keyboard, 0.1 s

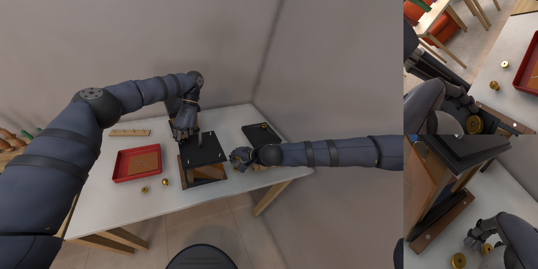R 164 549 348, 0 100 0, -46 0 89, 37, tips 14 21 124, 24 73 125, 7 72 125, -10 40 66, -21 40 60. L -78 410 399, 0 100 0, 33 0 94, 31, tips 15 -23 125, 24 -70 126, 6 -70 125, -9 -40 64, -22 -40 56. Base. Head 0 45. Camera 590, 0 70 71, 100 0 0

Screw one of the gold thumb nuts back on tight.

L> q10 ring 0 0 1 little 0 0 1
